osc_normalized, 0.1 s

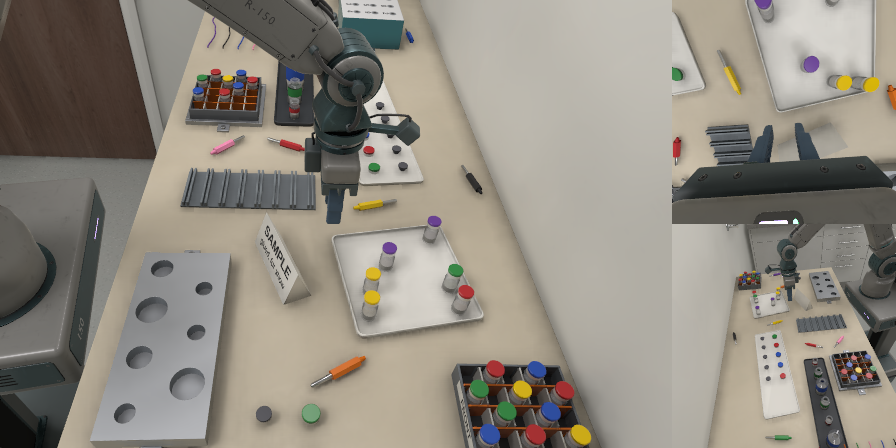R 547 -1 89, 0 1 -100, -17 -99 -1, 30. Camera 403 -495 587, 20 66 -72, 97 -22 7

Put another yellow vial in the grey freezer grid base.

[0.048, -0.135, -0.006, 0.000, 0.000, 0.000, 0.45]
